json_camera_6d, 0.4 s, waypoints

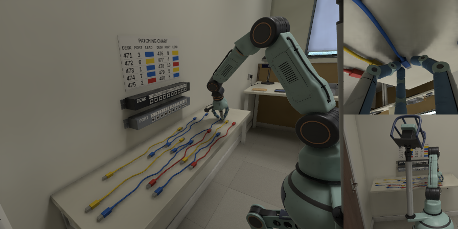R 317 17 1081, 33 73 59, 12 -66 74, 16, tips 0 -8 146, 27 16 147, -7 5 146. Base. Camera 413, -6 -94 -33
{"arm": {"position": [0.317, 0.017, 1.081], "rotation": [-0.935, 0.178, 0.308, 0.121, -0.657, 0.745], "gripper": 0.016, "thumb": [0.000, -0.008, 0.146], "index": [0.027, 0.016, 0.147], "middle": [-0.007, 0.005, 0.146]}, "base": [0.000, 0.000, 0.000]}

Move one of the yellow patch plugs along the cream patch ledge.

{"arm": {"position": [0.308, -0.012, 1.063], "rotation": [-0.935, 0.178, 0.308, 0.121, -0.657, 0.744], "gripper": 0.015, "thumb": [0.000, -0.008, 0.146], "index": [0.027, 0.015, 0.147], "middle": [-0.006, 0.004, 0.146]}, "base": [0.000, 0.000, 0.000]}
